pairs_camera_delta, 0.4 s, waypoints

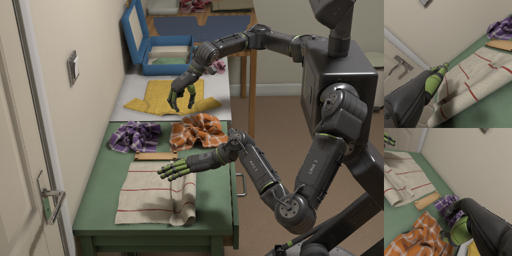R -33 -80 1943, 2 87 50, -95 17 -26, 35, tips 15 22 124, 24 71 125, 6 72 125, -10 40 66, -21 39 60. L -4 175 1657, -28 83 48, 96 25 11, 30, tips 57 -103 76, 27 -142 99, 4 -153 102, -18 -141 101, -40 -120 88. Base. Camera 1828, -3 -87 -50

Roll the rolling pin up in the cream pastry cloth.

R: position x=+0 y=+0 z=+0 grip=-1 thumb thumb_x=+0 thumb_y=-1 thumb_z=+0 index index_x=+0 index_y=+1 index_z=+0 middle middle_x=+0 middle_y=+0 middle_z=+0 ring ring_x=+0 ring_y=+0 ring_z=+0 little little_x=+0 little_y=+0 little_z=+0 | L: position x=+35 y=+19 z=+48 rotation rx=-0.1 ry=-2.8 rz=+4.8 grip=-2 thumb thumb_x=-1 thumb_y=-1 thumb_z=-1 index index_x=+0 index_y=-1 index_z=-2 middle middle_x=+0 middle_y=+0 middle_z=+0 ring ring_x=+0 ring_y=-3 ring_z=-3 little little_x=+0 little_y=-3 little_z=-3 | base forward=+0 left=+0 turn_left=+0.0
